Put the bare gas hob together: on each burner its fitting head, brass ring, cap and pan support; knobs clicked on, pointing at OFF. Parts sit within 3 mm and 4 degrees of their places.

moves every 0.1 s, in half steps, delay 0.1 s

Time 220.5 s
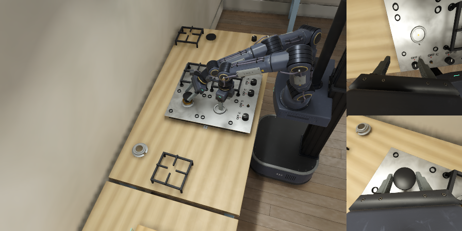C553 R486821517434574487480500598060e601755536 L537799481500600500554500584073e605708460

hold
hold
hold
hold
hold
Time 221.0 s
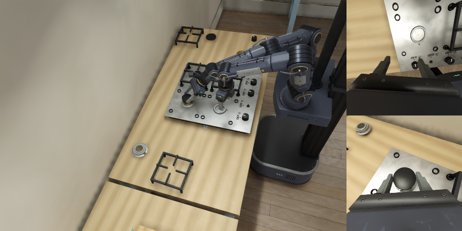C553 R485822517433573487480500598060e599759536 L537799481500600500554500584073e605708460

R504496505
R505496507
hold
R503496501
hold
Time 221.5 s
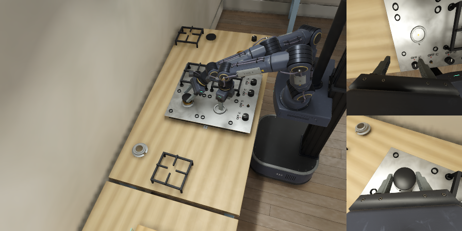C553 R485822517433573487480500598060e600758537 L537799481500600500554500584073e605708460

hold
R503504501
R504512501
R504516501
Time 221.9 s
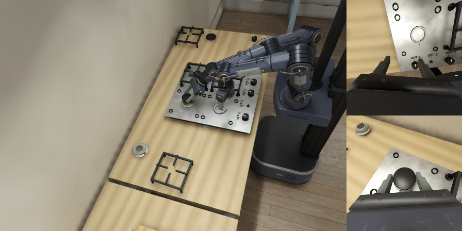C553 R485823517433573487480500598060e599758537 L537799481500600500554500584073e605708460

R503512501e499514496
R503510501e499514496
R502506499498500501517e497510499
R503502501
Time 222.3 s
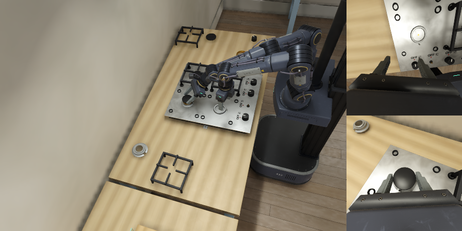C553 R485826517433573487480500598060e599761536 L537799481500600500554500584073e605708460

hold
hold
hold
hold
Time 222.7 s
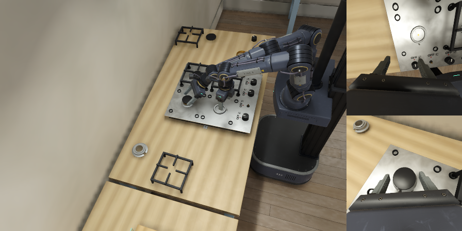C553 R485827517433573486480501598077e599761536 L537799481500600500554500584073e605708460

hold
R505472513500500500460 L474502511502496506514
R505446530500502500460 L444508522506492511500
R506444557500506500460 L422512531507490512500
R510458586502510499460 L411514535507488514500e435530498
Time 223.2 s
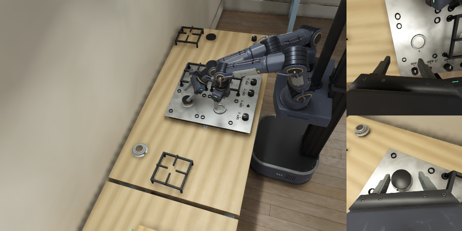C553 R486820522433573487481501598067e600756537 L529800484495600503551500586074e601709460

R512474602500510500466 L405514537509486518500
R511488607500510500500 L400514536509484518500
R513496610500510500500 L401516538509486518500
R513496610500510500500e495470544 L399518539509486520500
